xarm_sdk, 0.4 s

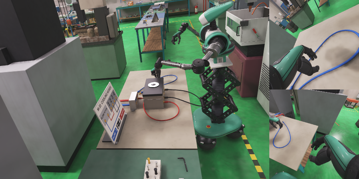R 369 -252 254, -2 49 -87, 100 4 0, 26, tips 15 26 124, 24 67 125, 6 67 125, -10 40 66, -21 39 60. L 559 231 75, -2 -2 -100, -50 86 -1, 27, tips 15 -26 125, 24 -68 125, 7 -68 125, -10 -40 66, -21 -39 60. Base. Camera 374 1997 880, 21 -87 -45, -98 -16 -14
right.set_servo_cartesian([369.4, -252.3, 253.9, -179.7, -29.3, 92.1])
right.set_gripper_position(229)
right.move_thumb(15.4, 26.2, 124.2)
right.move_index(24.0, 67.4, 125.2)
right.move_middle(6.5, 66.7, 124.9)
right.move_ring(-10.2, 40.3, 65.9)
right.move_little(-21.2, 38.9, 59.8)
left.set_servo_cartesian([558.5, 231.0, 75.1, -179.6, -1.6, -149.9])
left.set_gripper_position(242)
left.move_thumb(15.1, -25.8, 124.5)
left.move_index(23.6, -67.9, 125.4)
left.move_middle(6.7, -68.4, 125.3)
left.move_ring(-9.6, -40.3, 65.9)
left.move_little(-20.8, -39.0, 59.8)
base.move(0.0, 0.0, 0.0)

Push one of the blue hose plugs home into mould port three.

right.set_servo_cartesian([368.8, -252.0, 254.1, -179.7, -29.3, 92.1])
right.set_gripper_position(230)
right.move_thumb(15.6, 25.7, 123.9)
right.move_index(24.7, 67.2, 125.5)
right.move_ring(-10.3, 40.5, 65.6)
right.move_little(-20.9, 38.8, 59.8)
left.set_servo_cartesian([560.3, 231.2, 41.8, -179.7, 0.0, -152.0])
left.set_gripper_position(246)
left.move_thumb(15.2, -25.7, 124.6)
left.move_index(23.7, -68.1, 125.0)
left.move_middle(6.8, -68.6, 125.4)
left.move_ring(-9.7, -40.4, 65.4)
left.move_little(-20.6, -39.0, 60.0)
